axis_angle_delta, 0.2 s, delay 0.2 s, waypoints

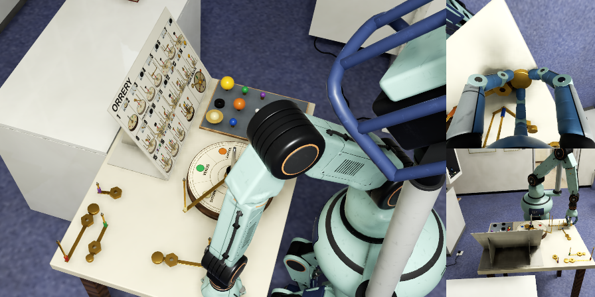R 230 295 13, 0 0 -100, 80 59 0, 30, tips 0 -22 145, 20 12 145, -20 12 145. Base. Camera 113 698 1265, 19 -54 -82, -92 -38 4

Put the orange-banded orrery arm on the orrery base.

position: 0.0 0.0 1.6; rotation: -0.13 0.94 0.33 0.1; gripper: 1.5; thumb: 0.0 2.9 -1.8; index: -3.7 -2.1 -2.9; middle: 3.7 -2.3 -3.0
base: -0.1 0.0 0.0
